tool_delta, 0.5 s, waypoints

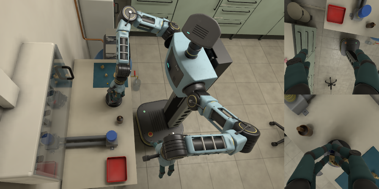R -49 1034 518, -19 95 -24, -80 0 61, 0, tips 19 -6 130, 19 7 130, -19 14 131, -19 -13 131. L 170 794 124, 0 100 0, -24 0 97, 112, tips 19 66 131, 19 -66 131, -19 -66 131, -19 66 131. Base. Camera 1133, 10 88 46, 99 -12 0

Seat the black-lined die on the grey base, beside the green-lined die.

R496500512500500499501t500502499i500497498m500494498r500506498 L500500500500500500500 B500500500
